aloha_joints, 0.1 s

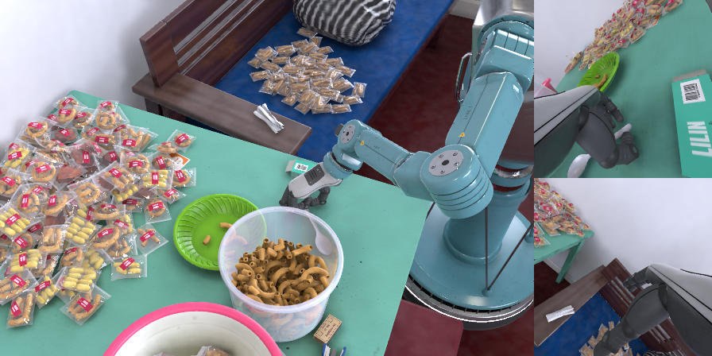R joints 111 8 -77 88 61 -97 75, 567 25 281, 0 0 -100, 100 0 0, 96, tips 15 -12 123, 21 106 124, 4 106 125. L joints 21 87 -43 128 24 -69 103, 404 442 -2, 0 0 -100, -75 -66 0, 12, tips 17 -28 106, 17 -65 107, 6 -44 74. Torso joints 207. Camera 160 1269 1085, 25 -61 -75, -93 -38 1
[0.361, 1.519, -0.755, 2.236, 0.420, -1.199, 1.800, 0.12, 0.017, -0.028, 0.106, 0.017, -0.065, 0.107, 0.006, -0.044, 0.074, 1.936, 0.133, -1.347, 1.532, 1.065, -1.685, 1.313, 1.00, 0.015, -0.012, 0.123, 0.021, 0.106, 0.124, 0.004, 0.106, 0.125, 0.207]

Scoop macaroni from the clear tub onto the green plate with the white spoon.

[0.355, 1.502, -0.760, 2.219, 0.403, -1.194, 1.801, 0.13, 0.018, -0.027, 0.107, 0.017, -0.065, 0.107, 0.006, -0.044, 0.074, 1.936, 0.131, -1.347, 1.527, 1.065, -1.684, 1.311, 1.00, 0.015, -0.012, 0.123, 0.021, 0.106, 0.124, 0.004, 0.106, 0.125, 0.207]
